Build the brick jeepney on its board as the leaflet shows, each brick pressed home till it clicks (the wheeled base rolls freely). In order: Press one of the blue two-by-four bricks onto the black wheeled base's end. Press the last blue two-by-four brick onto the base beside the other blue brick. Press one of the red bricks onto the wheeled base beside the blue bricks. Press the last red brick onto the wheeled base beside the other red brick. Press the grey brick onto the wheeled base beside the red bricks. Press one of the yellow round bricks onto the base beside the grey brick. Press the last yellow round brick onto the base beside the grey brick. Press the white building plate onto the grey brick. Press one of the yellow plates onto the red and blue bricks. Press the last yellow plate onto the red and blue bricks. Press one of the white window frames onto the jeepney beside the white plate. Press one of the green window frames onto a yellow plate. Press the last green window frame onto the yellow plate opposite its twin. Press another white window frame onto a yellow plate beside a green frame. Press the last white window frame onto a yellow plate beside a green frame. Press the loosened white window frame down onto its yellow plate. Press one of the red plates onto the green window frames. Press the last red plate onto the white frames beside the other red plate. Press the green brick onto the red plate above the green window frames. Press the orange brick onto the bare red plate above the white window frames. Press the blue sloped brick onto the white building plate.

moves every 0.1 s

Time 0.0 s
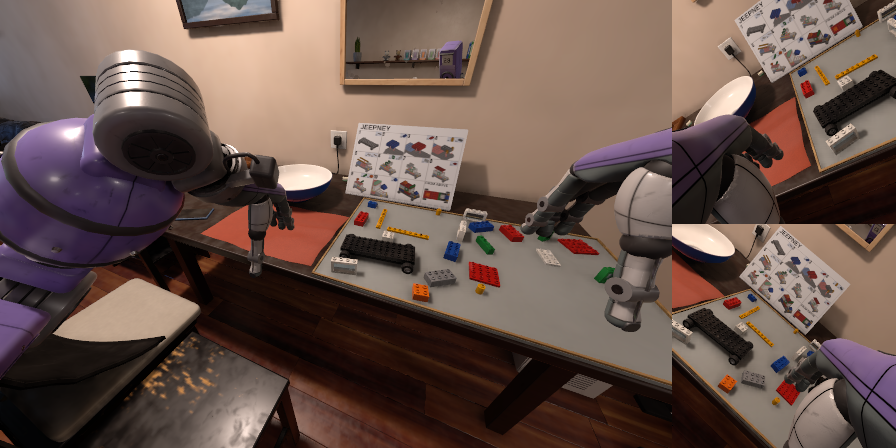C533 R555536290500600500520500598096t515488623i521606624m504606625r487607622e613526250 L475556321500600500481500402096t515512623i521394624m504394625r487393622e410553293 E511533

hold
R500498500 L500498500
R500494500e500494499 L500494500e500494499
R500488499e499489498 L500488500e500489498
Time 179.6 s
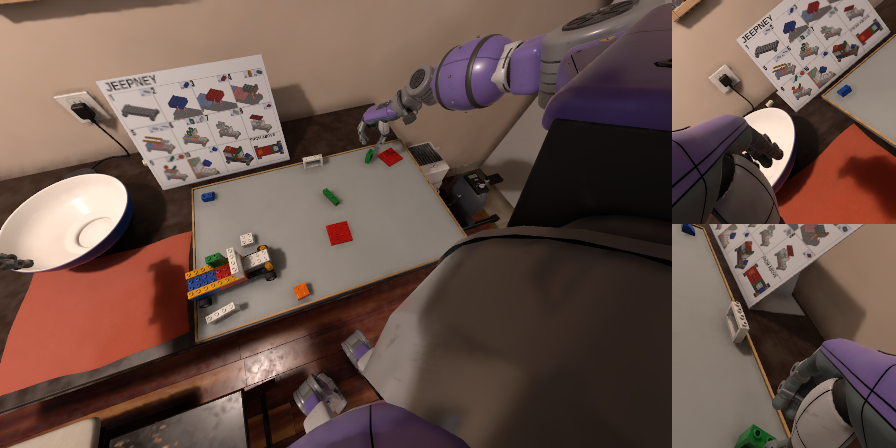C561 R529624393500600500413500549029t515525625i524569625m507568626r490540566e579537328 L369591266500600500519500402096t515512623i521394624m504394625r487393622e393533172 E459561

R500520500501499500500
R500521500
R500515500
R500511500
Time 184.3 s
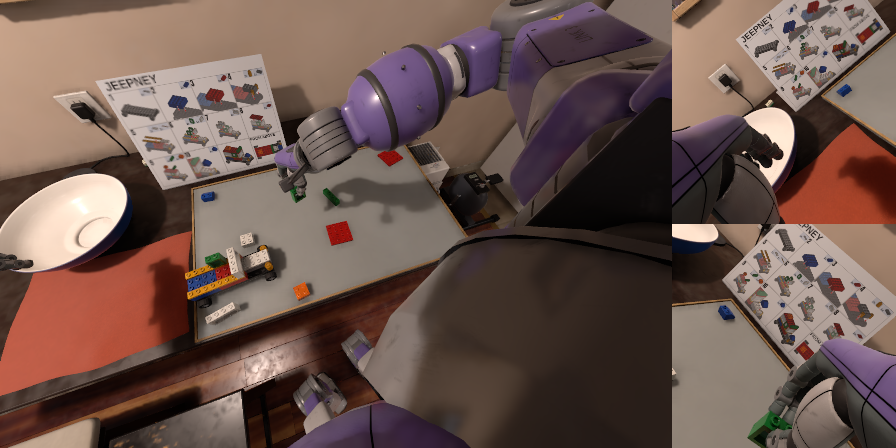C561 R475604330500600500434500575011t515534624i524560625m507559625r490542556e560535337 L369591266500600500519500402096t515512623i521394624m504394625r487393622e394533172 E459561

R465486460500506500500e440506509
R465487460500506500500e436507504
R465488460500506500500e434506499
R465490460500506500500e434507493
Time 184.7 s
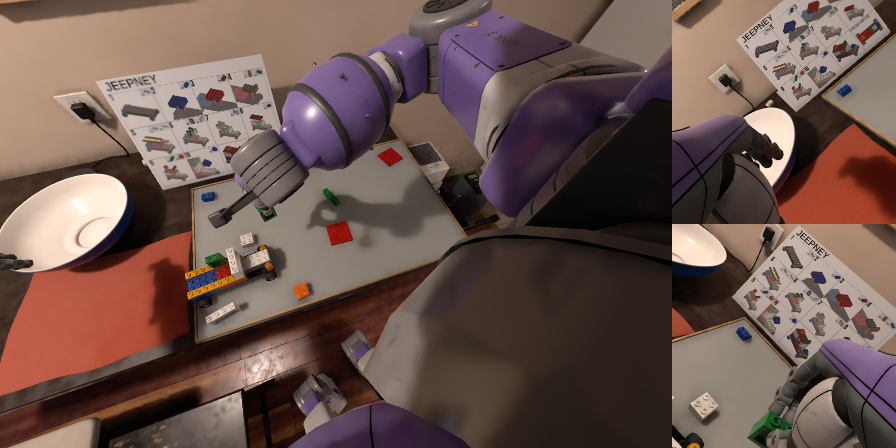C561 R460599313499600501441499581011t515534624i524560625m507559625r490542556e534537339 L369591266500600500519500402096t515512623i521394624m504394625r487393622e394533172 E459561

R464492458500507500500e431508486
R464497458500507500500e434511479
R465503459500506500500e439513474
R468513462500506500500e448517471
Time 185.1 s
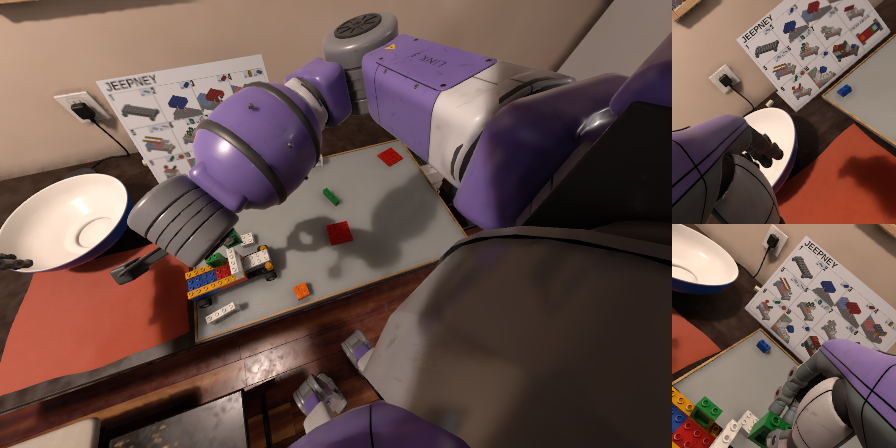C561 R445597296499600501450499586011t515534624i524560625m507559625r490542556e507541331 L369591266500600500519500402096t515512623i521394624m504394625r487393622e394533172 E459561

R471525465500505500500e456522468
R477530474500504500500e471522473
R486533484e484520481
R494529493500501501500e495516489
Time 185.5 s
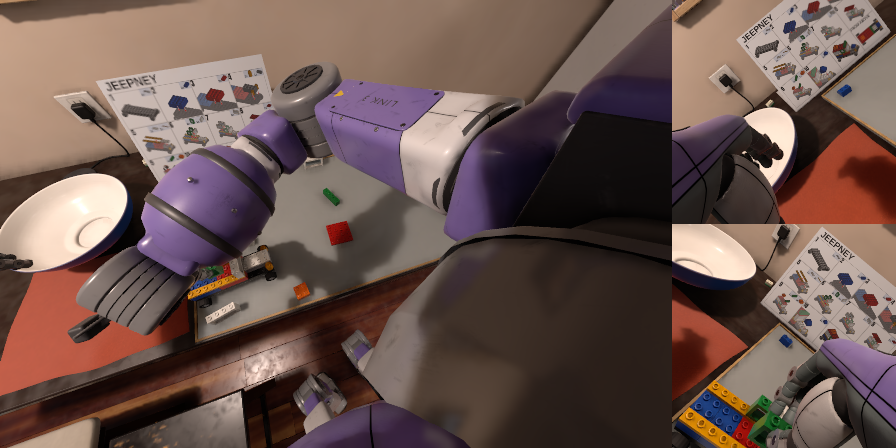C561 R435609284500600501455499589011t515534624i524559625m507559625r490542556e493550320 L369591266500600500519500402096t515512623i521394624m504394625r487393622e394533172 E459561

R498525497e499513493
R500515499
R500507500
hold
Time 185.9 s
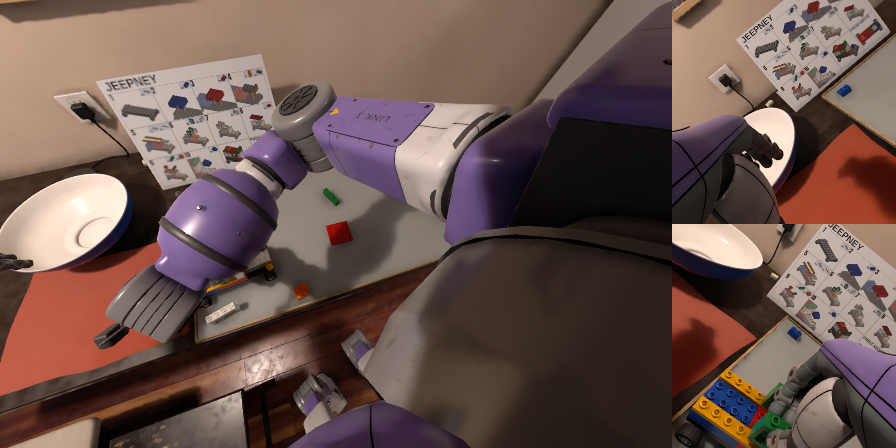C561 R435616283499600501455499590011t515534624i524559625m507559625r490542556e493554318 L369591266500600500519500402096t515512623i521394624m504394625r487393622e394533172 E459561

hold
hold
R500501500
R500503500
R500504500t502518494i498492497m499492497r500501500
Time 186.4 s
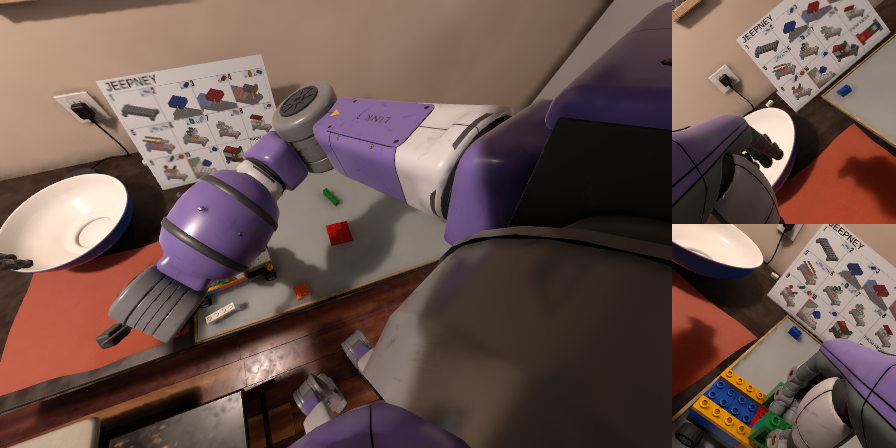C561 R435617283499600501455499590011t515534624i524559625m507559625r490542556e493554318 L369591266500600500519500402096t515512623i521394624m504394625r487393622e394533172 E459561

R500503500
hold
hold
R500500500
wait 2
R500502500
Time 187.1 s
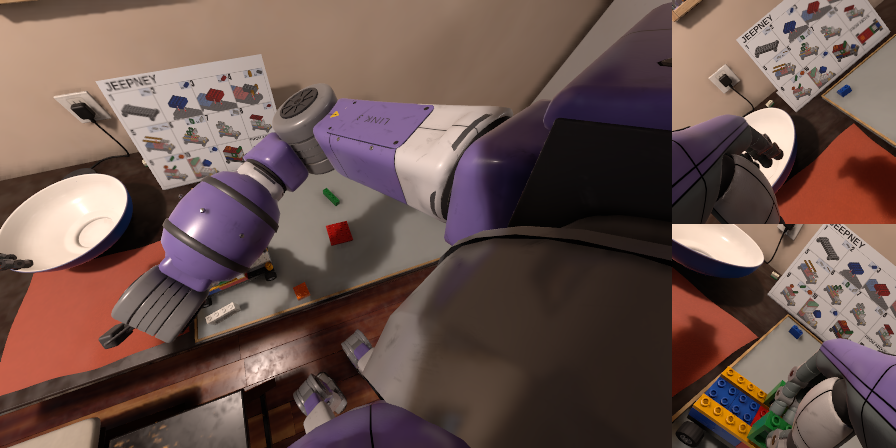C561 R435618283499600501455499589011t515534624i523560625m507559626r490543556e493555318 L369591266500600500519500402096t515512623i521394624m504394625r487393622e393533172 E459561

R500503500501500499500
R500502501
hold
R500500499
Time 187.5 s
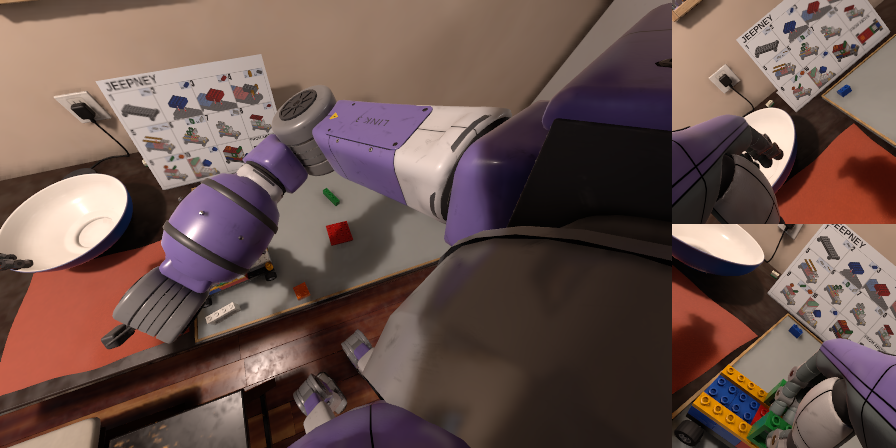C561 R435618284500600502455499589011t515534624i523560625m507559626r490543556e493555317 L369591266500600500519500402096t515512623i521394624m504394625r487393622e394533172 E459561

R501500498
R500501499
R500501501
R500502501
